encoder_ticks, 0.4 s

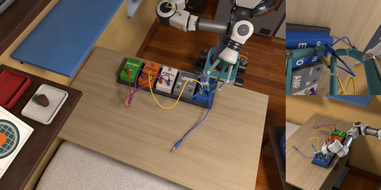R joints 75 28 -87 123 29 -104 100, 632 -47 884, 65 -15 -74, 72 -17 67, 17, tips 0 -25 200, 8 7 202, -9 5 201. Torso joints 281. Base. Camera 1329 -92 1842, -49 -21 -84, -37 93 -2
2897,2371,1057,3445,2381,865,3185,17,0,-25,200,8,7,202,-9,5,201,281,0,0,2048

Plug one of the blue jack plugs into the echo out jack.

2928,2360,1069,3489,2428,811,3182,35,0,-21,200,22,12,198,-21,12,199,282,0,0,2048
